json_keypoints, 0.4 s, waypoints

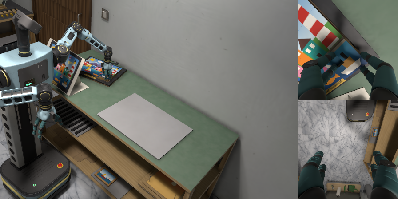R 461 -191 290, 0 0 -100, 0 100 0, 112, tips 19 -66 131, 19 66 131, -19 66 131, -19 -66 131. L 105 666 50, 0 0 -100, 83 -56 0, 55, tips 19 35 131, 19 -35 131, -19 -35 131, -19 37 131. Base. Camera 1340 -828 1301, -38 71 -59, 81 56 15
{"right": {"points": [461.2, -191.0, 410.5, 461.0, -257.0, 290.5, 461.0, -125.3, 290.4], "thumb": [18.6, -65.8, 131.2], "index": [18.6, 65.7, 131.2], "middle": [-18.6, 65.7, 131.2], "ring": [-18.6, -65.7, 131.2]}, "left": {"points": [104.5, 666.0, 170.4, 135.6, 644.9, 50.5, 73.9, 687.1, 50.4], "thumb": [18.7, 35.5, 130.6], "index": [18.6, -35.5, 130.8], "middle": [-18.6, -35.4, 131.0], "ring": [-18.6, 36.6, 131.0]}, "base": [0.0, 0.0, 0.000]}

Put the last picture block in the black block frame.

{"right": {"points": [461.2, -190.9, 410.5, 460.8, -256.9, 290.6, 460.9, -125.2, 290.5]}, "left": {"points": [104.3, 666.3, 170.4, 139.0, 642.6, 50.4, 69.7, 689.9, 50.4], "thumb": [18.8, 40.5, 130.7], "index": [18.6, -39.3, 130.9], "middle": [-18.6, -39.3, 131.1], "ring": [-18.6, 40.8, 131.1]}, "base": [0.2, -0.1, 0.000]}
